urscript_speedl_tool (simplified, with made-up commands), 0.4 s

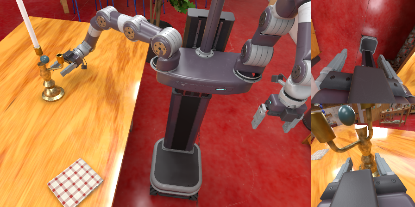R -463 735 897, -57 20 -80, -81 2 58, 70. L 419 553 439, 0 100 0, -99 0 10, 94. Camera 871, 5 73 68, 100 -6 0

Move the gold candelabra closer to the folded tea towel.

right: speedl(in_tool([-0.016, 0.028, 0.100, 0.00, 0.00, 0.00]), a=5)
right: rq_move(65)
left: speedl(in_tool([0.000, 0.000, 0.000, 0.00, 0.00, 0.00]), a=5)
left: rq_move(0)
